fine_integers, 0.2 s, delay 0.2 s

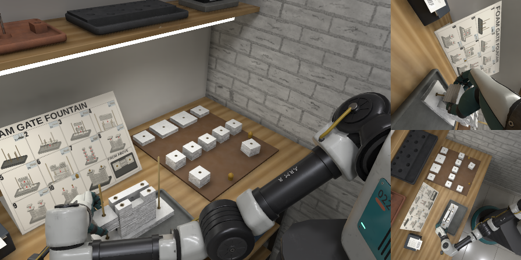R 555 -280 910, -44 -34 -83, 62 -78 -1, 49, tips 16 16 124, 21 79 125, 4 80 125, -13 80 121, -28 76 109. Base. Camera 379 262 1575, -9 -82 -56, -100 7 6
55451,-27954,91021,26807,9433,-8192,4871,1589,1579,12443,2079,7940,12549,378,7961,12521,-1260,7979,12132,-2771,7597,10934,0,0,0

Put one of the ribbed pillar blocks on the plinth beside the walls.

55433,-27938,85748,26813,9450,-8142,3387,1679,3640,12050,2073,6790,12422,392,7364,12420,-1242,7689,12075,-2764,7583,10934,-2,4,-2
